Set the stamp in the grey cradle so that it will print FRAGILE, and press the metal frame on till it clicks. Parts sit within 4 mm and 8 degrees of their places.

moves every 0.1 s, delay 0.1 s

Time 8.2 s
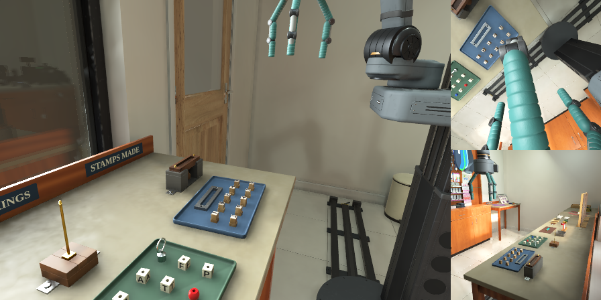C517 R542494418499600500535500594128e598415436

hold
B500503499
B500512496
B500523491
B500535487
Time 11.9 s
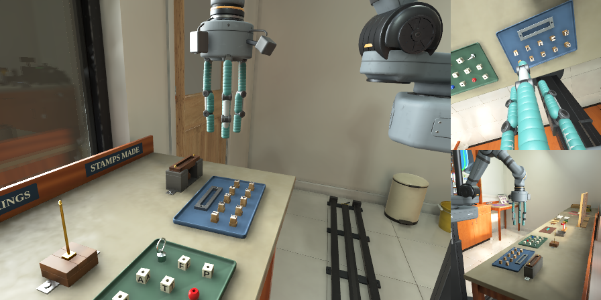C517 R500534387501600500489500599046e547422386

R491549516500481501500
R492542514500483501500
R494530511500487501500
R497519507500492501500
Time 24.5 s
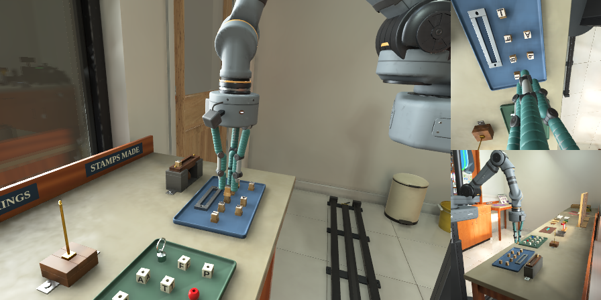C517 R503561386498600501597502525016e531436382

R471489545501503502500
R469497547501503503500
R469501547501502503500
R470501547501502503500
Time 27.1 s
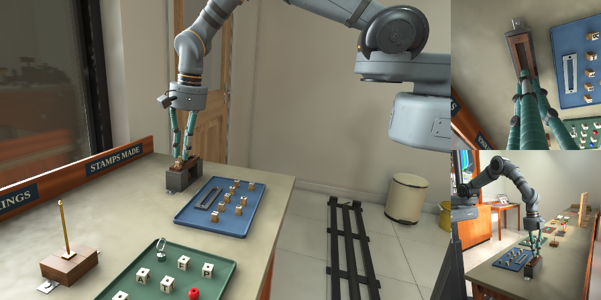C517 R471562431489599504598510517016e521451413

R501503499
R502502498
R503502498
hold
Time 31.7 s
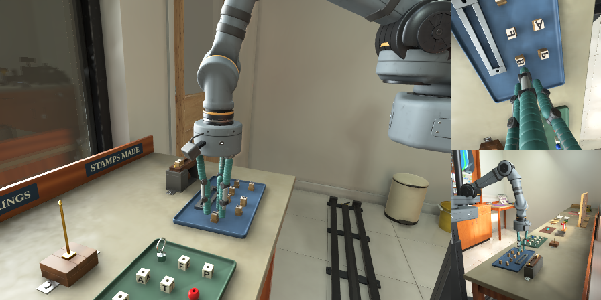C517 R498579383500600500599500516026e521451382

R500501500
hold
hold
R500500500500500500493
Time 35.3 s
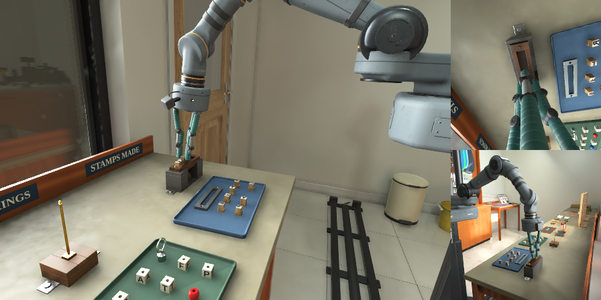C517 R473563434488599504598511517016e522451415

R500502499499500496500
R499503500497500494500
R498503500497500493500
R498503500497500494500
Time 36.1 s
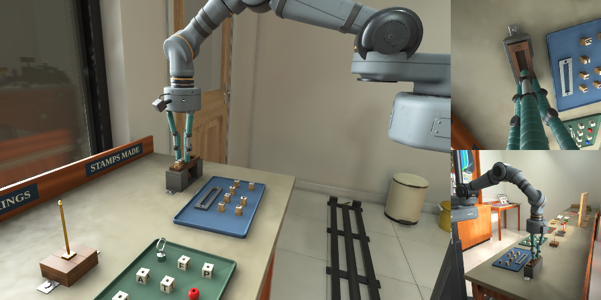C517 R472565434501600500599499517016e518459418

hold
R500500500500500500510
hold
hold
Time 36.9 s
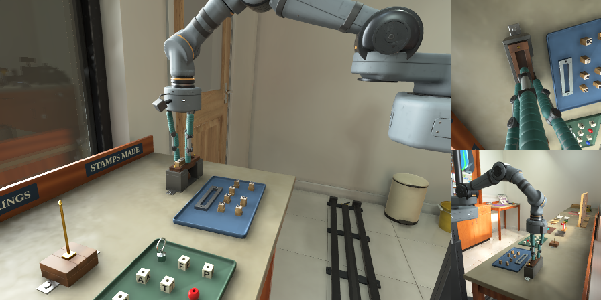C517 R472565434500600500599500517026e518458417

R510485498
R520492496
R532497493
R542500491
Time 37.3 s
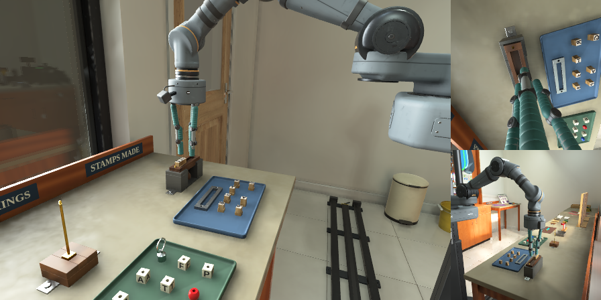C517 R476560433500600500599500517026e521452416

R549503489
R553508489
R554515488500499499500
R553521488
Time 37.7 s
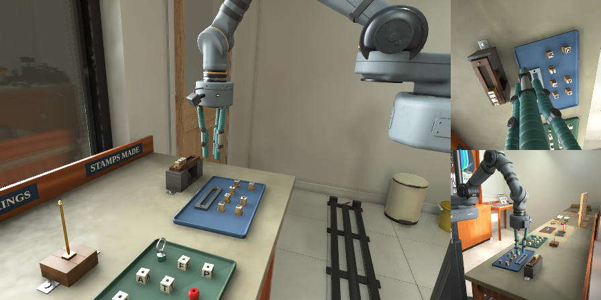C517 R496561430499600500599501517026e530441415

R549524489
R542523491
R531518493
R519512496
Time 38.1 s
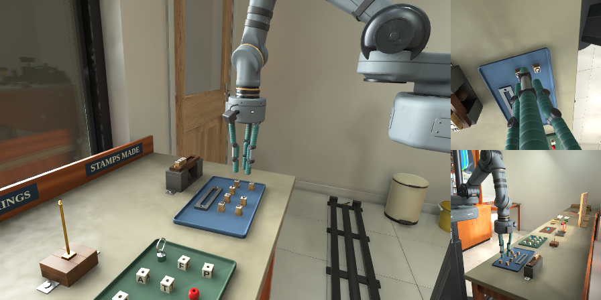C517 R517571426500600500598500518026e533441417

R509506498
R503502499
hold
hold
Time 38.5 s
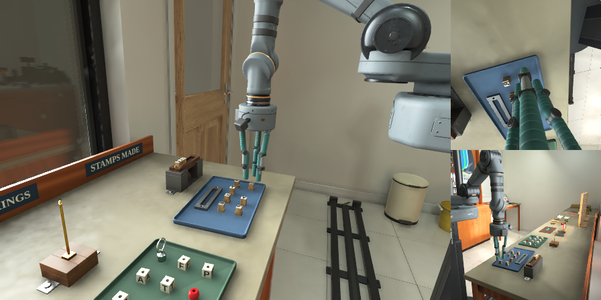C517 R523574425500600500598500518026e533442419

R499505501
R500511502
R500512502e499511501
R500510501500500501483e501510499
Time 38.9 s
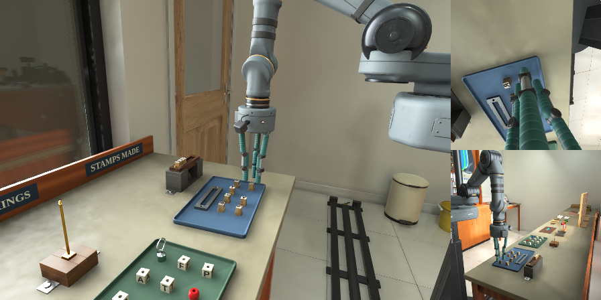C517 R523576426500600500598500518026e532445420

R500506499
R500502500
hold
hold
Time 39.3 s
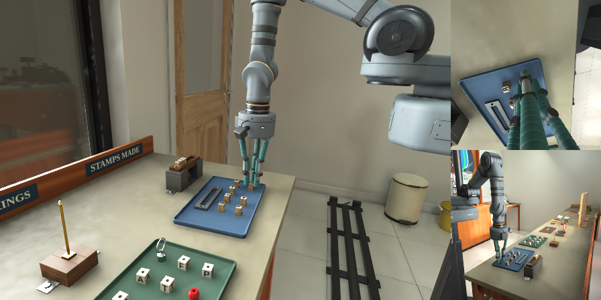C517 R523579426500600500598500518017e532447420

hold
hold
R500500500500500500504
hold
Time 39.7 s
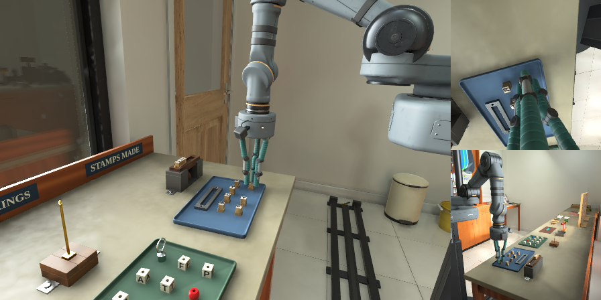C517 R523579426500600500598500518016e532447420

hold
R498487500e506490492
R494473501e511478488
R484458504500500501500e515470483
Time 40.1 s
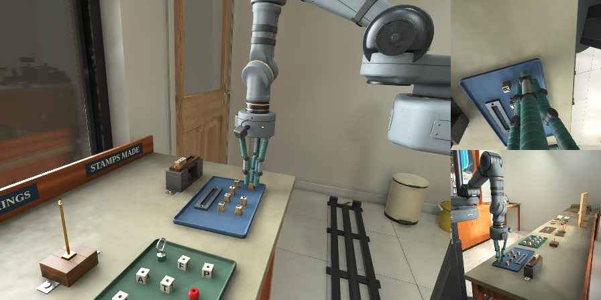C517 R522577426500600500598500518016e533446419

R471452509501500502500
R456460513501501502500
R446475516501501503500
R439489517501501504500
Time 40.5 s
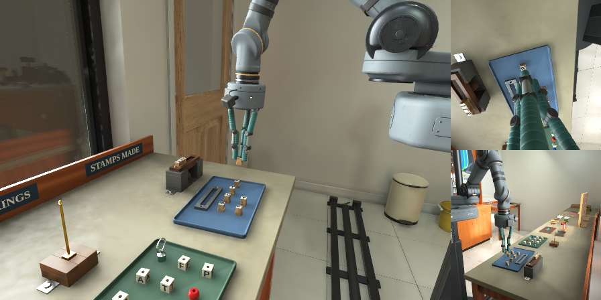C517 R511559429497600502598503517016e538435412

R438498518502501505500
R443501516502501505500
R451501513502500505500
R464504510501500504500
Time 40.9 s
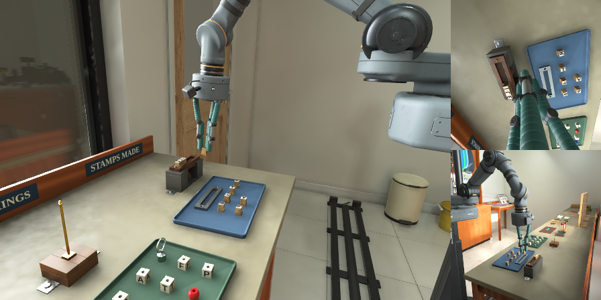C517 R485556435493600503599507516016e529442414

R477508507
R488513504
R496515501
R500511500
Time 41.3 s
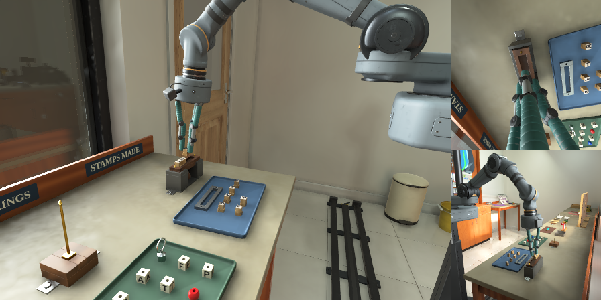C517 R474559438490599504598510516016e524449416

R500504500501500501500
hold
hold
hold
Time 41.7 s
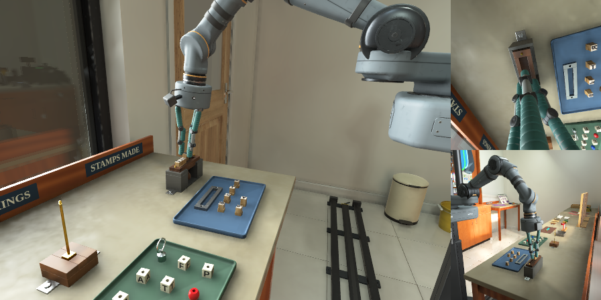C517 R474562438488599505598511516016e523451416

R500502499
R500504499
R500504499
R501502499
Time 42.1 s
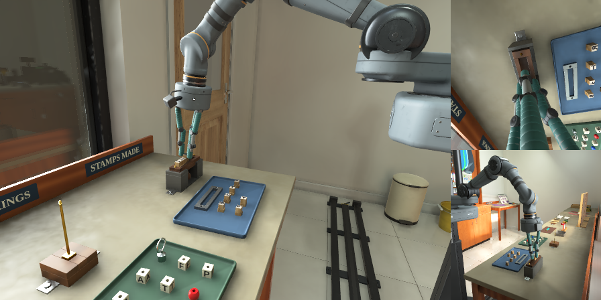C517 R474563437489599505598510516016e523451416

hold
R502501498
R500501499499500498500
R500502500498500496500
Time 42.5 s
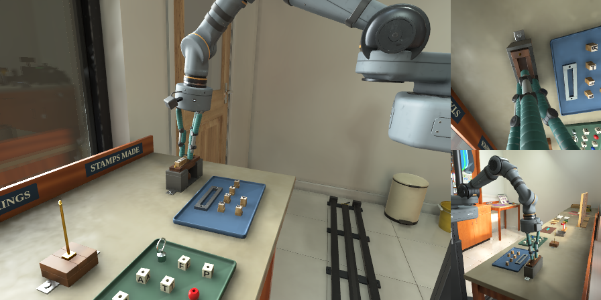C517 R474563437489599505598510516016e523451416

R498503500497500494500
R498503501497500494500
R498503500498500495500
R498502500498500496500
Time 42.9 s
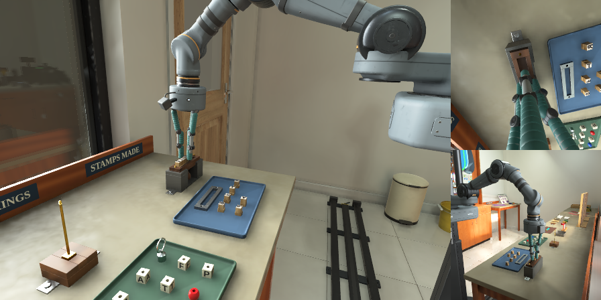C517 R474565437498600501599502516016e520456418

R499501500
hold
hold
R500501500500500500510
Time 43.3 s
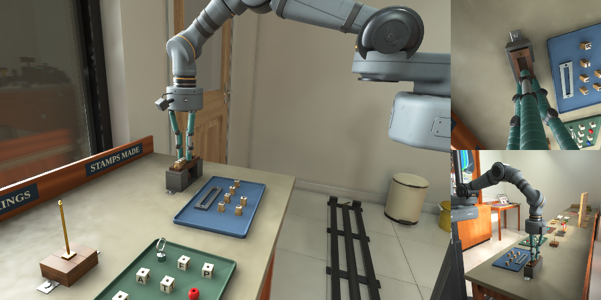C517 R473565437500600500599500516016e519459419

hold
R500500500
hold
R500495500
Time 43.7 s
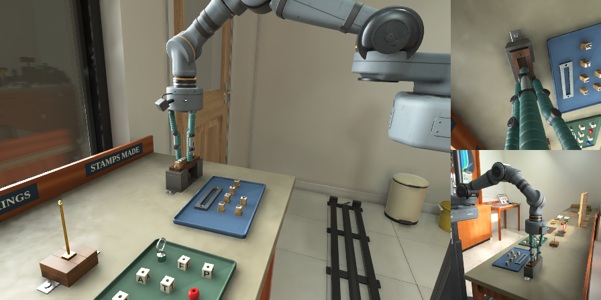C517 R473565437501600500599500516026e518459419

R500487500
R504484496500495500500
R511488489500486500500
R520494481500476500497
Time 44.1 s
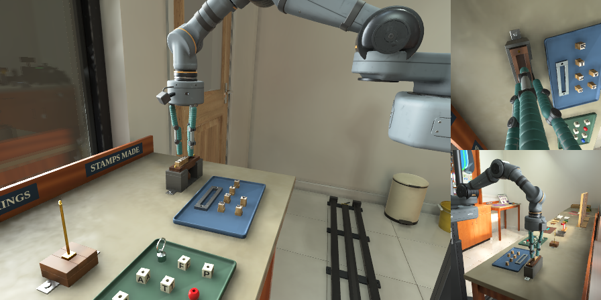C517 R474560436500600500598500521026e520455418

R529498472500466500500
R536502466500457500500
R540505462500452500500
R542511460499450499500
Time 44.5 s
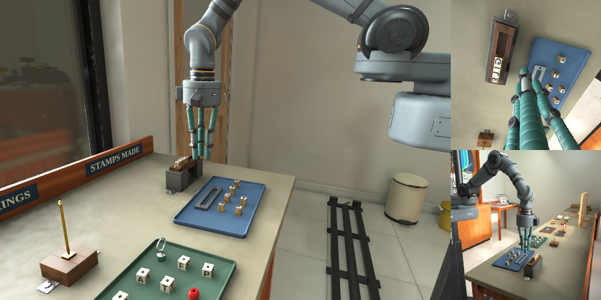C517 R488560424499600500572500569023e525444412

R542519460499450498500
R540524463500453499500
R536524466500457499500
R529520473499466499500
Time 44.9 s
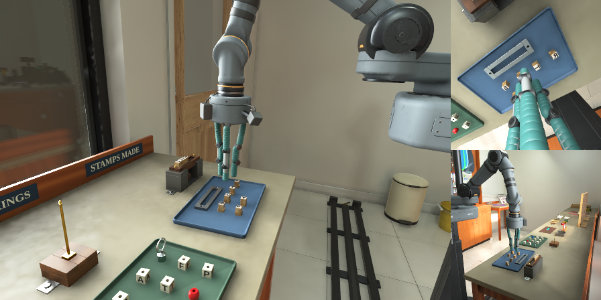C517 R506568408499600501509500600023e527439404

R520515482499477499500
R511509491500487499500
R504504496
R501501499500499500500
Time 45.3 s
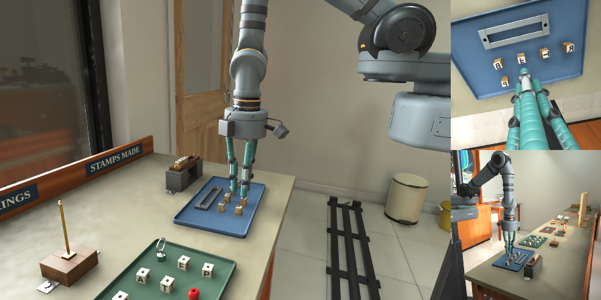C517 R513574402500600500478500598023e524442400

hold
hold
hold
R500505500
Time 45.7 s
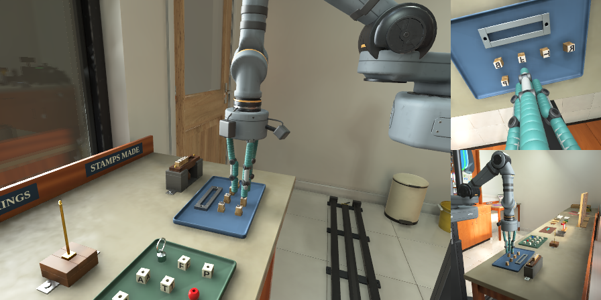C517 R513574402500600500478500597023e524442400

R501511500
R501512500
R500510500500499500486
R500506500
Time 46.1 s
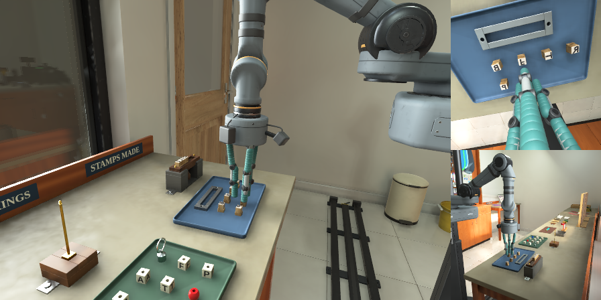C517 R514578402500600500478500597023e522445400

R500502500500500500500
hold
hold
hold
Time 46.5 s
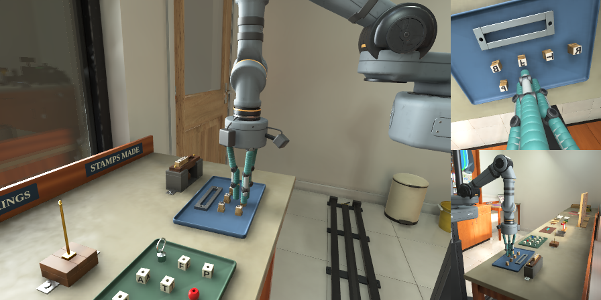C517 R514579402500600500477500597016e521447401

hold
R500500500500500500504
hold
hold
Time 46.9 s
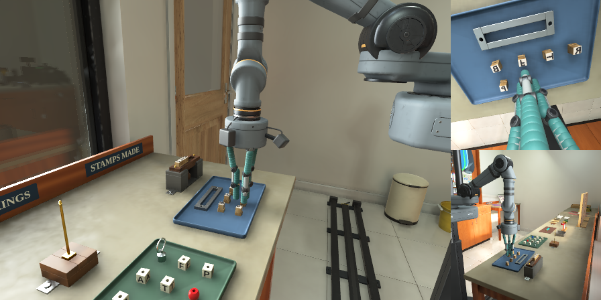C517 R514579402500600500477500597016e521447401

R499488501
R498473502500502500500
R493457509500510500500
R485451517500520501500
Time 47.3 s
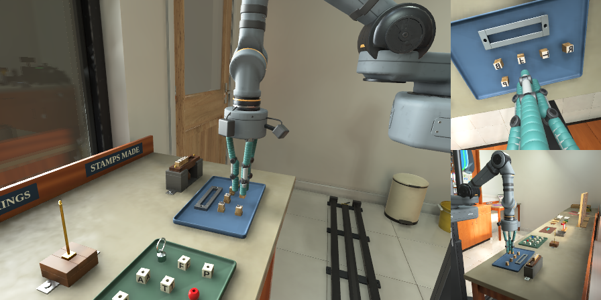C517 R513571402500600500480500598016e524442400

R475460527500532502500
R467475536500542503500
R461489542500549503500
R457497546500553504500
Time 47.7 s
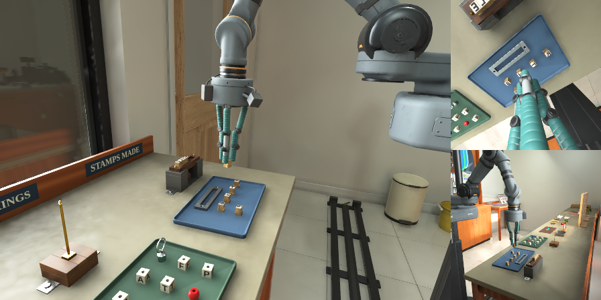C517 R501556414497600501531500595016e534432404

R458501547500553505500
R460501545499551506500
R464500539499545506500
R470501532499537505500
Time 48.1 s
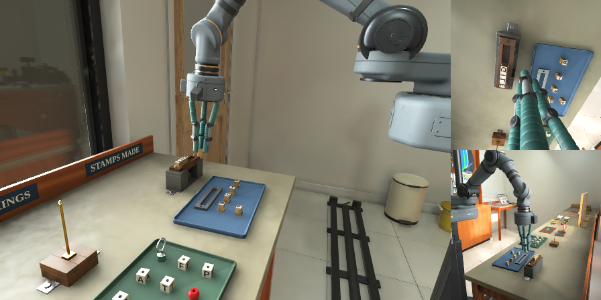C517 R483556433492600503588506547016e528441413

R480504521499525504500
R489507511500514503500
R496512504
R499515501
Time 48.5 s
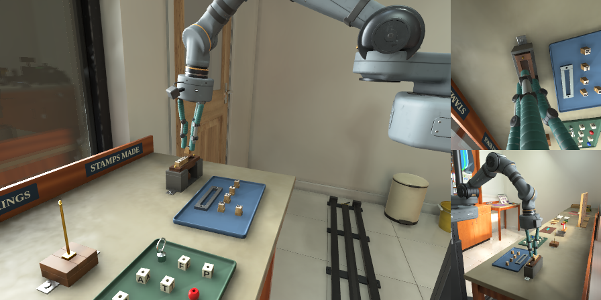C517 R475558441489599504598510515016e525448418

R499511500
hold
hold
hold
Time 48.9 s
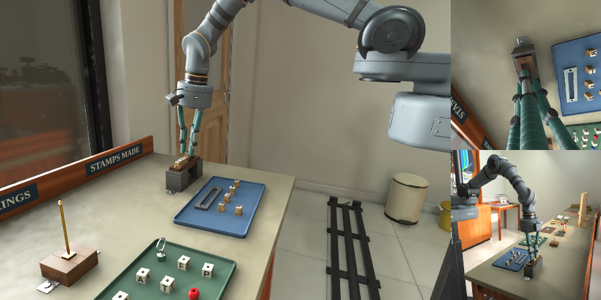C517 R475562441489599504598510516016e524450419

hold
hold
R501502499
R501504498
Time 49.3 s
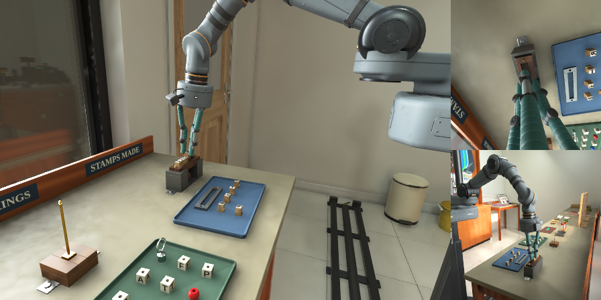C517 R475562441489599504598510516016e524450419

R501504498
R501502499
R502501499
R502500499
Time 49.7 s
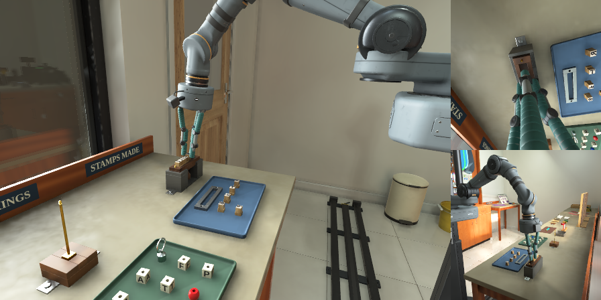C517 R475563440489599504598510516016e523451419

R502501499499501498500
R501502499498501496500
R499503500497500494500
R498504500497499493500
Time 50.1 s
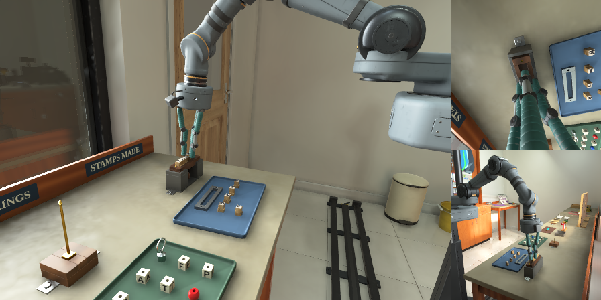C517 R475564440492600503599507515016e523452419

R498504500497500494500
R499503499498500496500
hold
hold
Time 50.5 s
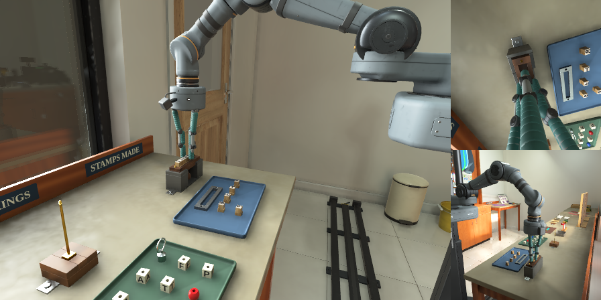C517 R475565440500600500599500516016e520458421

R500500499500500500510
hold
hold
hold
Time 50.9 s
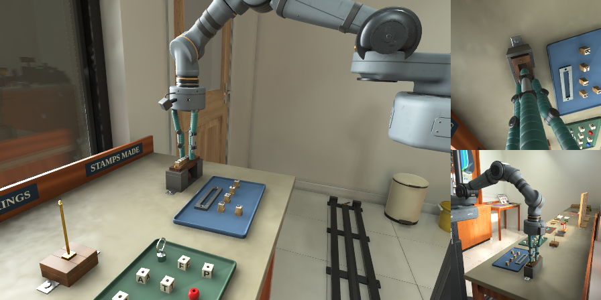C517 R475565440500600500599500516025e519458421

R500499501
R500492501
R502484500
R514485495500499500500
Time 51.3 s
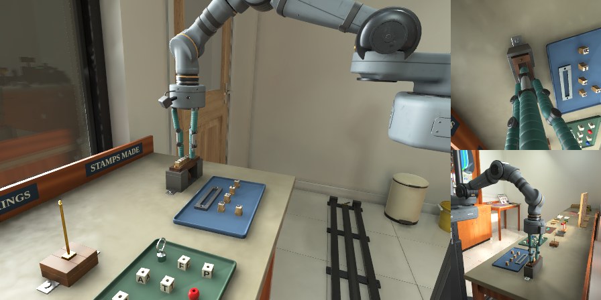C517 R475563440500600500599500516026e520457421

R527492491500498500500
R542500485500497500500
R553506482500495500500
R558518480500495499500
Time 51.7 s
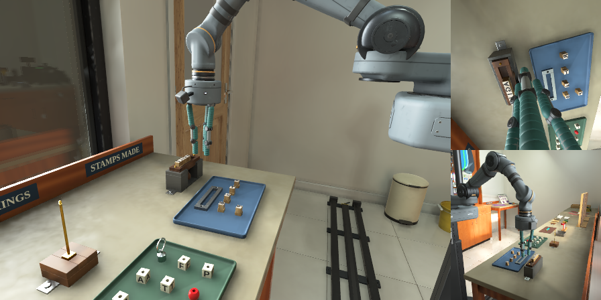C517 R488560436499600500598501519026e525447419

R557530480500495499500
R544531484500496499500
R529525490
R515514495499499499500
